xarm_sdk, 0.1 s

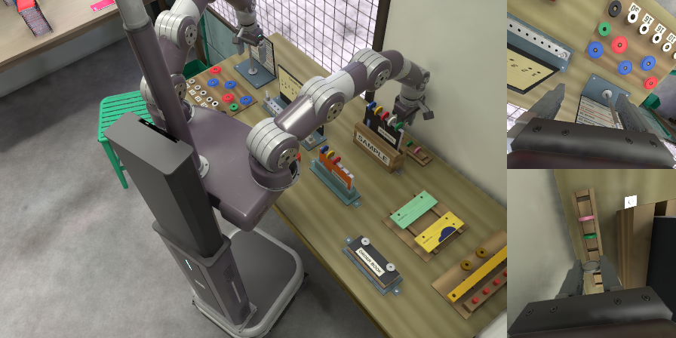R 586 -340 97, 4 -1 -100, -96 29 -5, 32. L 527 265 188, 0 0 -100, 0 100 0, 94. Base. Camera -425 -610 1239, 41 42 -81, 60 -79 -11
right.set_servo_cartesian([586.3, -340.5, 97.5, -177.4, 0.1, -106.8])
right.set_gripper_position(290)
left.set_servo_cartesian([527.2, 265.1, 187.8, 180.0, -0.1, 180.0])
left.set_gripper_position(850)
base.move(0.0, 0.0, 0.0)

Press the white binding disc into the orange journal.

right.set_servo_cartesian([584.1, -340.7, 139.4, -176.5, 0.1, -106.8])
right.set_gripper_position(3)
left.set_servo_cartesian([527.3, 265.2, 187.9, 180.0, -0.1, 180.0])
base.move(0.0, 0.1, 0.0)
